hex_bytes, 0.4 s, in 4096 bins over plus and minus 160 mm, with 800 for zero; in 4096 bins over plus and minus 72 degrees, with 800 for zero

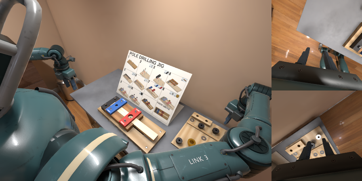R 435 533 346, 0 100 0, 45 0 -89, 37. L -390 475 587, -1 100 0, 88 0 -47, 47. Base. Camera 618, -2 66 75, 100 2 0

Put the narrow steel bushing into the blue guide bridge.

80980B8978037F9801A99800800800800800800939800800800
